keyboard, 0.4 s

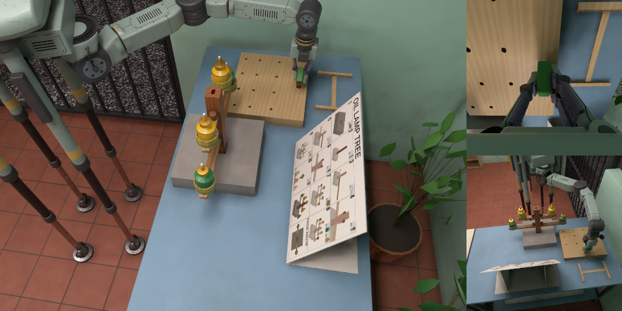R 204 936 1003, 0 100 1, 98 0 -19, 19. Base. Camera 1033, -3 82 58, 100 4 0

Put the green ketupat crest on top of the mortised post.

> a23 r70 s24 x4
